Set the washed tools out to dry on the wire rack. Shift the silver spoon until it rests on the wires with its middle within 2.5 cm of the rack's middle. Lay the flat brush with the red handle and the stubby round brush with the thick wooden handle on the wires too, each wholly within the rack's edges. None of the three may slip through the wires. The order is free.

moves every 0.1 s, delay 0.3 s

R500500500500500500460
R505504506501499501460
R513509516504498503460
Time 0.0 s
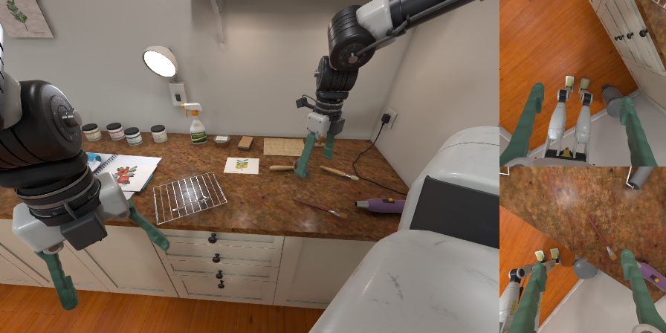C537 R550595378500600500575500566124e599479335 L449588297500600500575500566124e412480237

R521514525506497505460
R527518532507497507460
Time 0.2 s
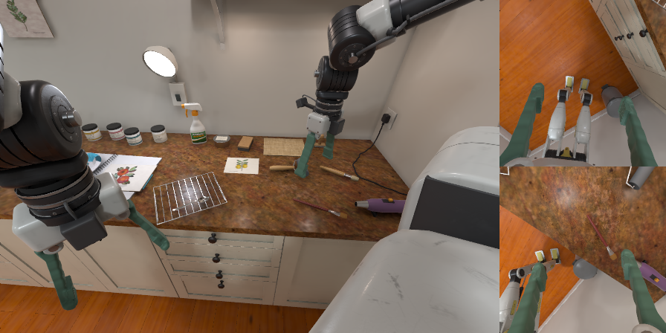C537 R550596379500600500575500566124e600479335 L449588297500600500575500566124e412480237

R530521535508496507460
R530521537508496507460e529525498
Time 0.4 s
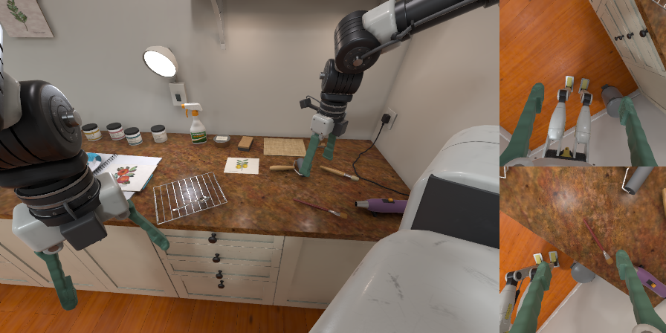C537 R554598383497600503574500568102e603481335 L449588297500600500575500566124e412480237

R530521537508496507474e527524497
R530520537509496508500e526526497
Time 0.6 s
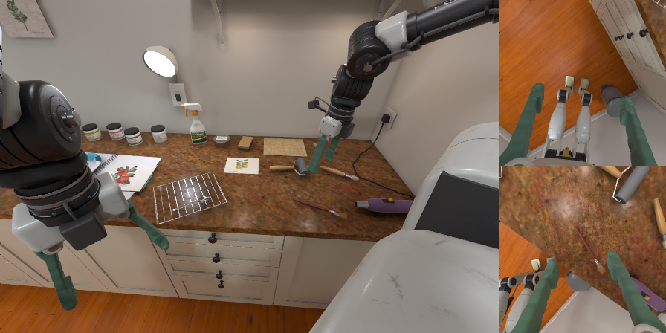C537 R560602390491599508572501569074e609486335 L449588297500600500575500566124e412480237

R531520537509496508500e524527497
R531521537508496508500e520528499
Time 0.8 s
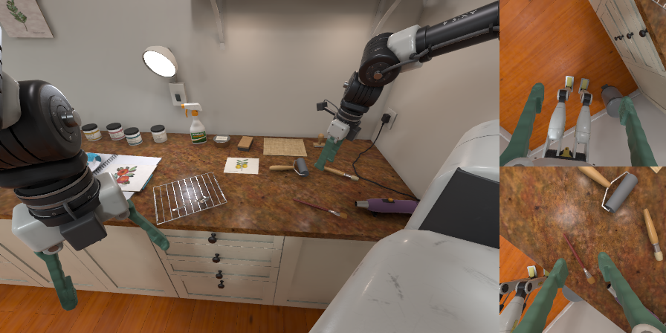C537 R567607398485598513570501572045e616492335 L449588297500600500575500566124e412479237

R531521537508496508500e516528502
R530521537508496508500
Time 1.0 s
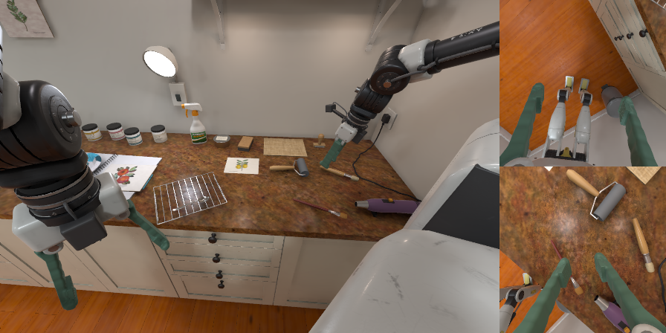C537 R573611406479596518567501574041e622497335 L449588297500600500575500566124e412480237

R529520536508496508500
R529520535508496508500
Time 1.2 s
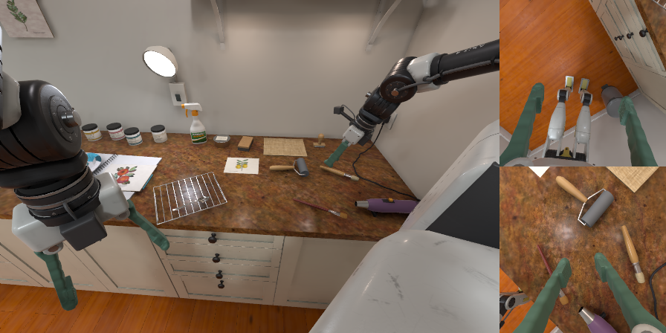C537 R580616414472593522565501576041e626504335 L449588297500600500575500566124e412480237

R527517533507497508500
R524516529506497507500
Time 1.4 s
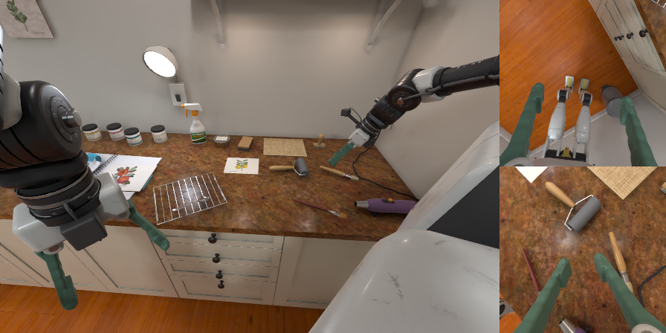C537 R586621422466590526562501578041e629510336 L449588297500600500575500566124e412480237

R521514525505498505500
R517512522505498505500
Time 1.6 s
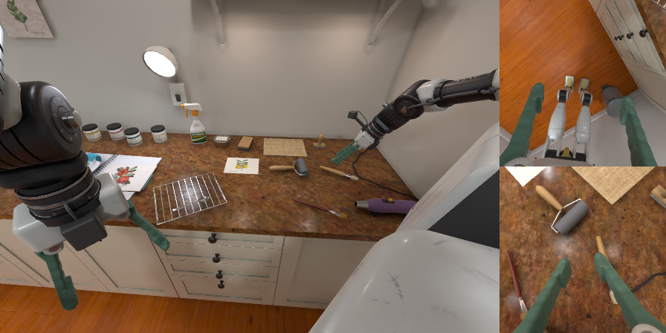C537 R593625430459586529559501580041e631518338 L449588297500600500575500566124e412480237

R512507515
hold
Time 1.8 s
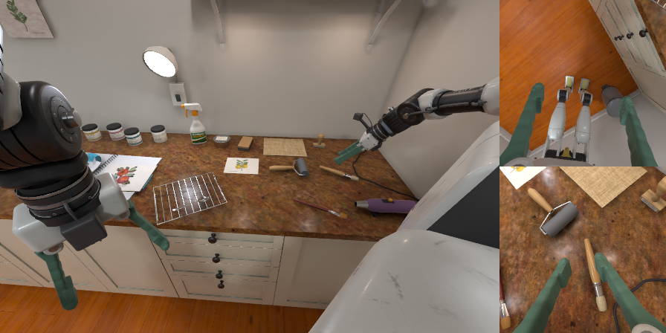C537 R597629436454583531557501582041e631526340 L449588297500600500575500566124e412480237

R501500502
hold
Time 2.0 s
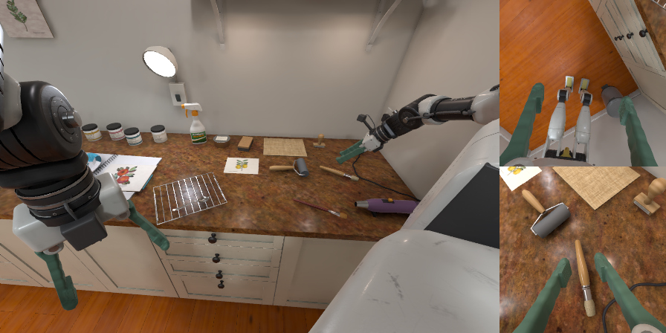C537 R601631440450580533556501583041e631533341 L449588297500600500575500566124e412480237

hold
R498506499500499500500
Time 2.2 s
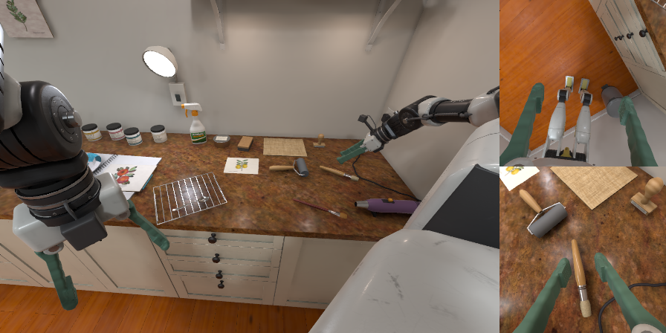C537 R602631440450580533556500583041e630536342 L449588297500600500575500566124e412480237

R495515496500497501500
R494523494500497501500
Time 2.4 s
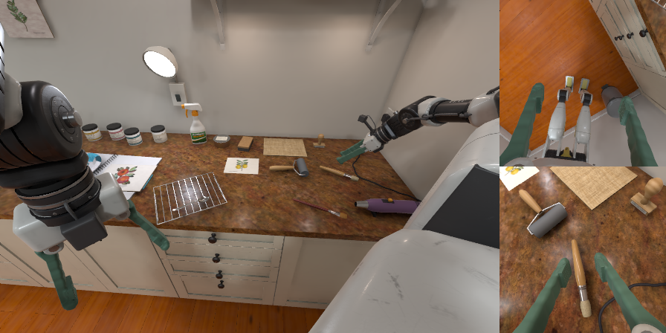C537 R602631441451580534556500583041e631536342 L449588297500600500575500566124e412480237

R495525496500498500500
R496524498500498499500
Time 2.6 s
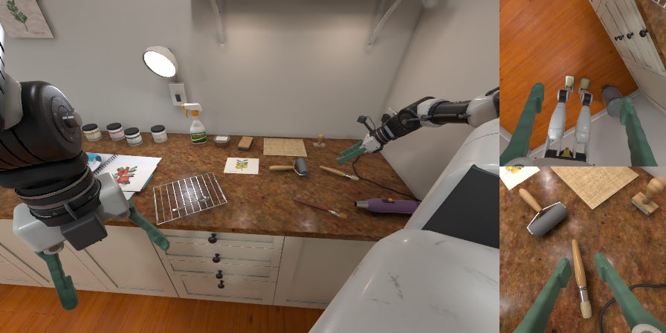C537 R601633440450580533555500583041e631536342 L449588297500600500575500566124e412480237

R499521499e498533499
R500518499e497530501
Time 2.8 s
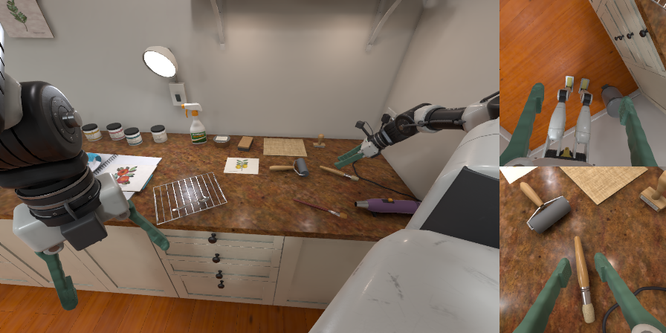C537 R600638439449580532553500585041e630540343 L449588297500600500575500566124e412480237

R499514499e496520501
R498508500e497509500
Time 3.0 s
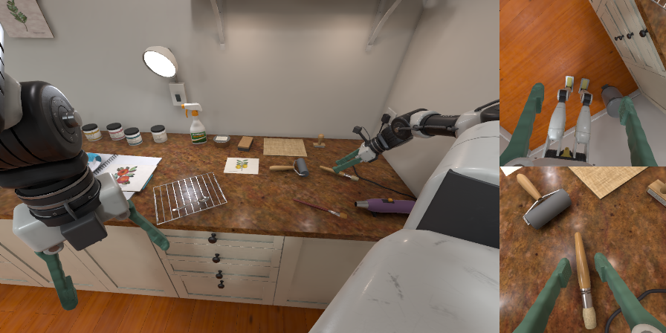C537 R599643438449580531552500585041e630546343 L449588297500600500575500566124e412479237

R499505498500500500500e500505500
hold
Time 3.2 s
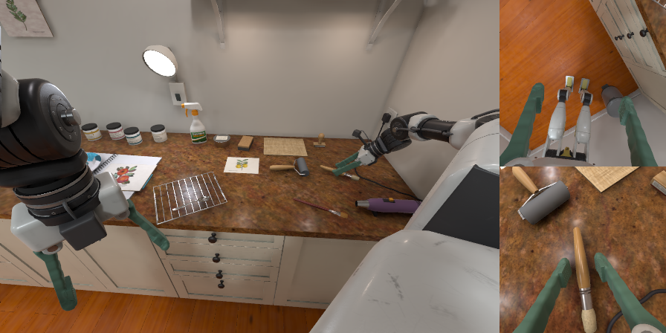C537 R599646438449580531552500585041e630553343 L449587296500600500575500566124e412480237

hold
R500501500500500500478
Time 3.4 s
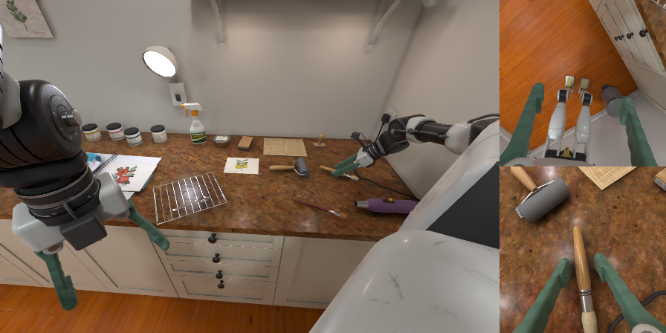C537 R599648438449580531552500585040e629555343 L449588297500600500575500566124e412479237

hold
hold
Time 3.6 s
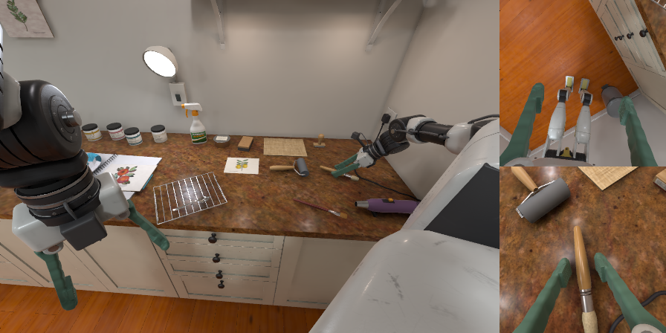C537 R599648438449580531552500585040e629556343 L449588297500600500575500566124e412480237

hold
hold
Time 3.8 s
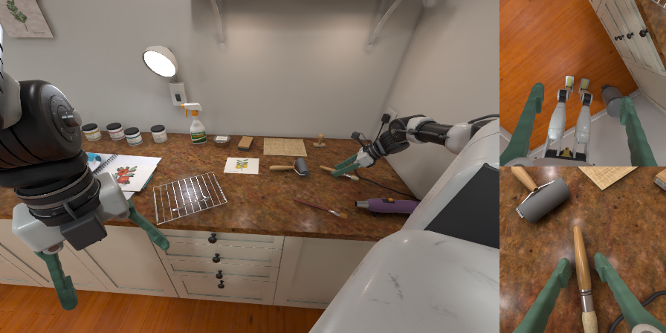C537 R599648438448580531552500586040e629556343 L449588297500600500575500566124e412480237

R500500501500500500496
hold
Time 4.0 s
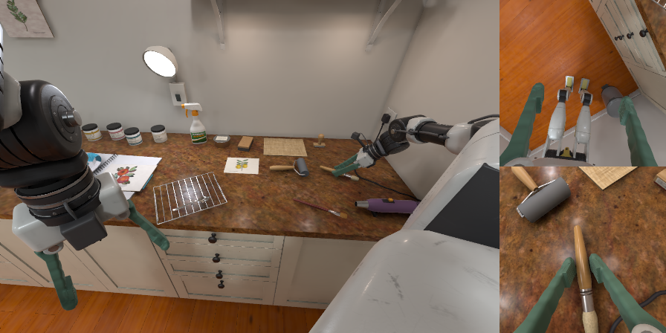C537 R599648438449580531552500586020e629556343 L449588297500600500575500566124e412480237

R500500500
hold
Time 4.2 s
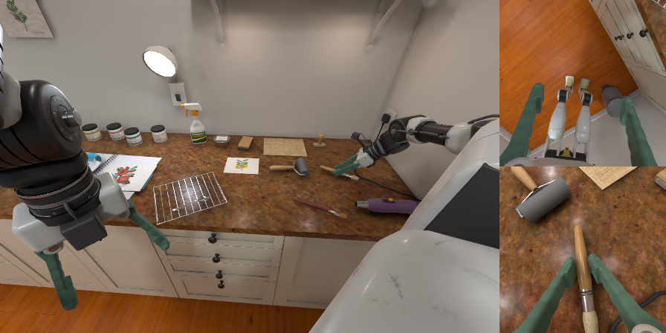C537 R599648438449580531552500586020e629556343 L449588297500600500575500566124e412480237

hold
R499498501
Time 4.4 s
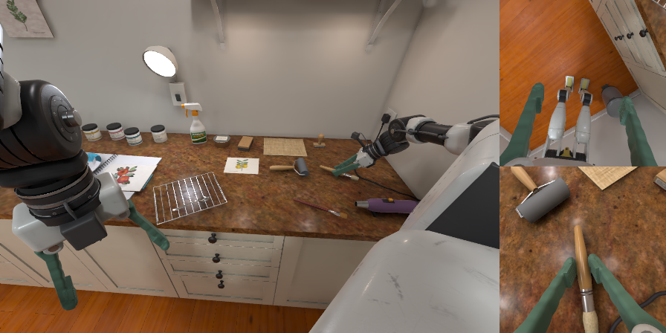C537 R599648438448580531552500586020e629556343 L449588297500600500575500566124e412480237

R495487503
R490475505
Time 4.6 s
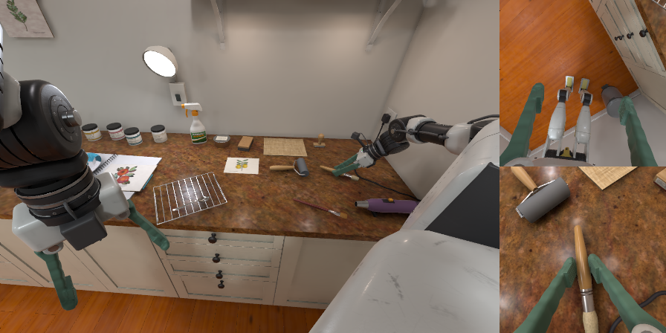C537 R599648438448580531552500586020e629556343 L449588297500600500575500566124e412479237

R481469505500498500500
R471467504500496500500
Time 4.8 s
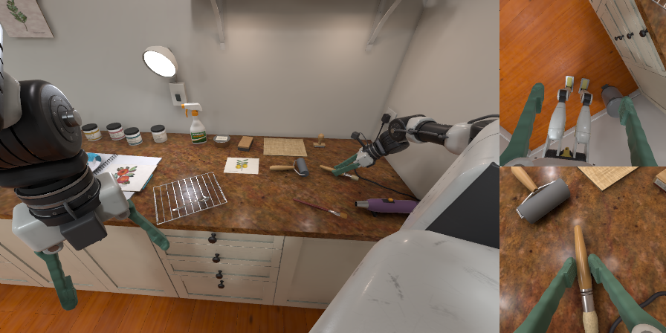C537 R598648438448580531552500585020e629556343 L449588297500600500575500566124e412479237

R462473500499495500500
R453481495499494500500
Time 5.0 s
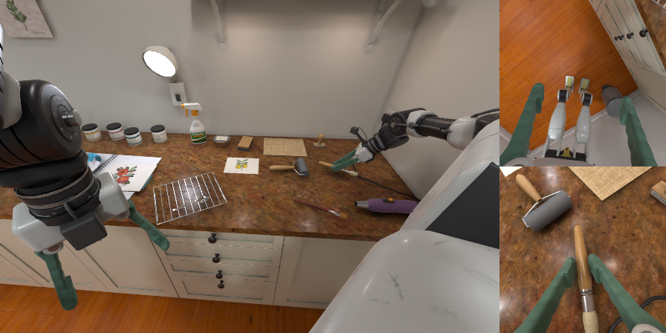C537 R596641440449580531552500586020e629553343 L449588297500600500575500566124e412479237

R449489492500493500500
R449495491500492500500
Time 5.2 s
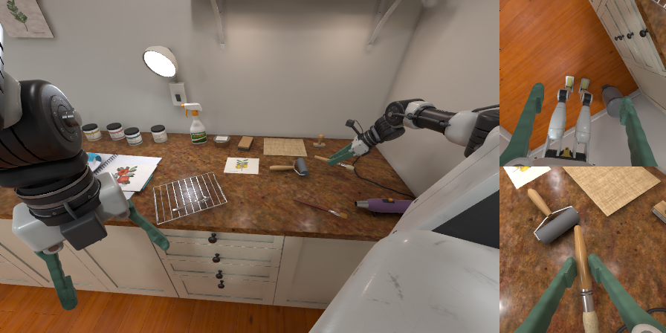C537 R589635441448580530549499587020e629552344 L449588297500600500575500566124e412479237

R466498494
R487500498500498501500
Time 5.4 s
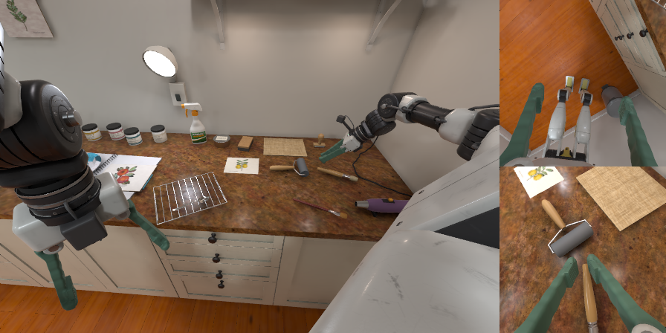C537 R578631439447580527545500589016e627553345 L449588297500600500575500566124e412479237

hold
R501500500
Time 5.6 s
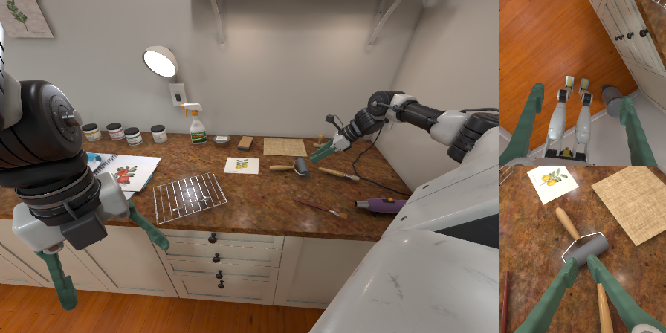C537 R567630438445580524540500592016e625555347 L449588297500600500575500566124e412479237

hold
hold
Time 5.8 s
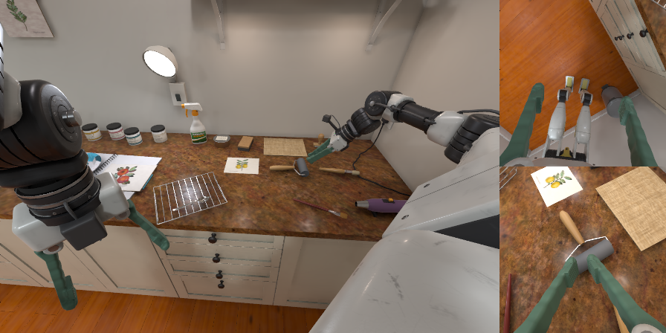C537 R566630437445580524540500592016e625556347 L449588297500600500575500566124e412479237

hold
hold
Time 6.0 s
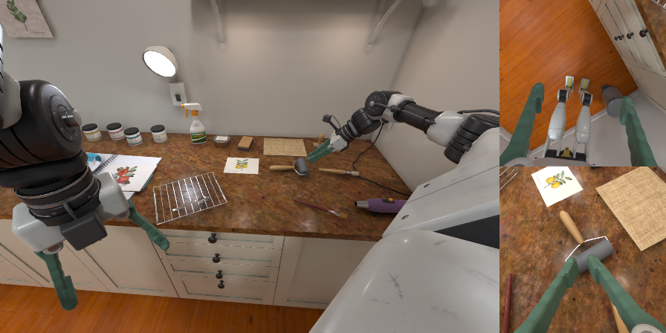C537 R566630437445580524539500592016e624557347 L449588297500600500575500566124e412480237

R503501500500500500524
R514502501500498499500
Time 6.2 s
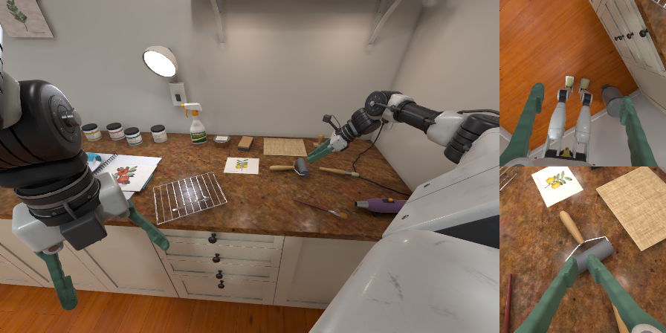C537 R566630437445580524539500592016e624557347 L449588297500600500575500566124e412479237

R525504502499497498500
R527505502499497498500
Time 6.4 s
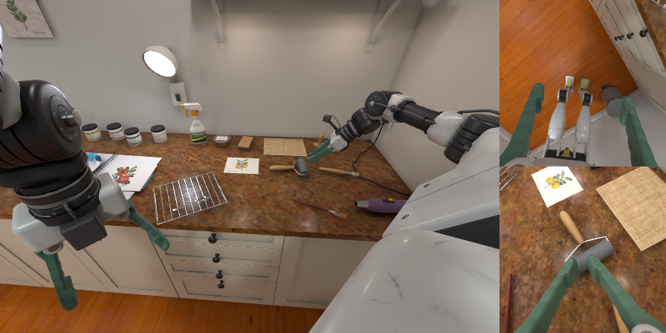C537 R566630437445580524539500592016e624557347 L449588297500600500575500566124e412479237

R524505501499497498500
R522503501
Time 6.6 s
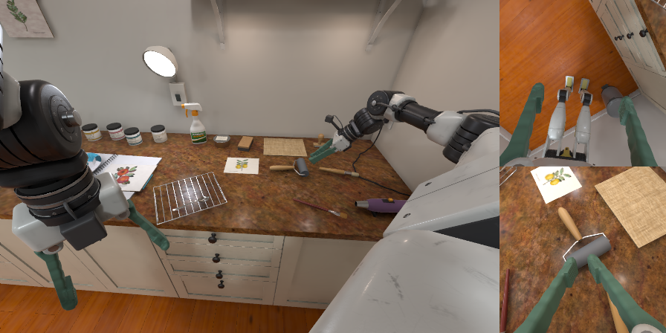C537 R570631438445580523538500593023e624557348 L449588297500600500575500566124e412480237

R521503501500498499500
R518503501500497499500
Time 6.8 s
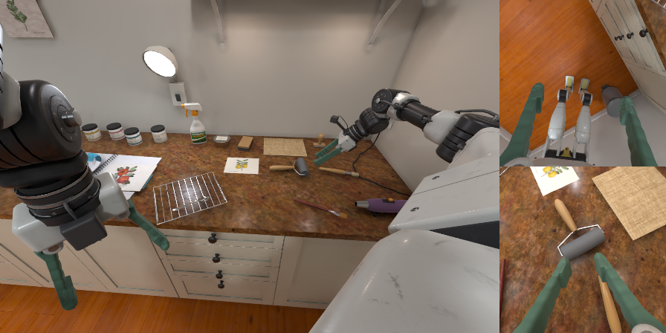C537 R576632438445581521536500593040e622557349 L449588297500600500575500566124e412479237

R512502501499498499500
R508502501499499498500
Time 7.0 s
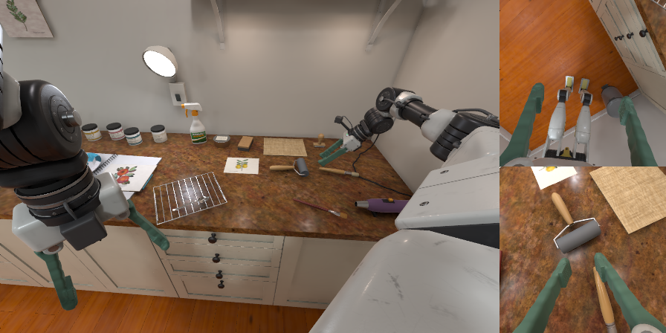C537 R581633438446581520534500594040e620557351 L449588297500600500575500566124e412479237

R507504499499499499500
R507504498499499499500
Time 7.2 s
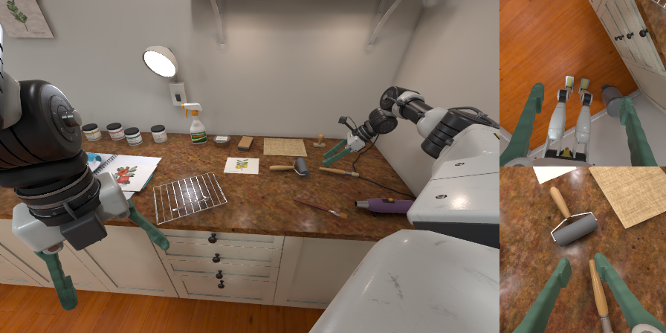C537 R585633439445582519532500595040e616557353 L449588297500600500575500566124e412480237

R508500501500499499500e481492512
R509499504501499499500e485491509
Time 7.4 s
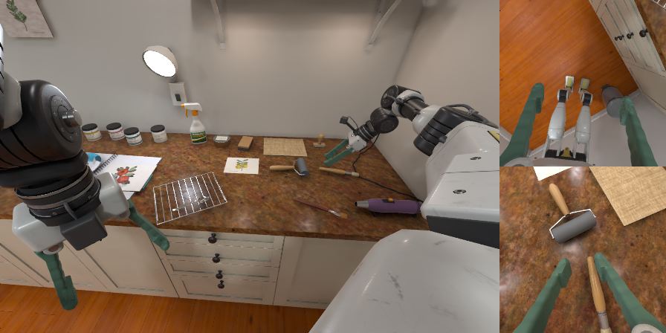C537 R586634439446582518532500595040e613557355 L449588297500600500575500566124e412479237

R509498505e496492503
R510502500499499499500e502493500
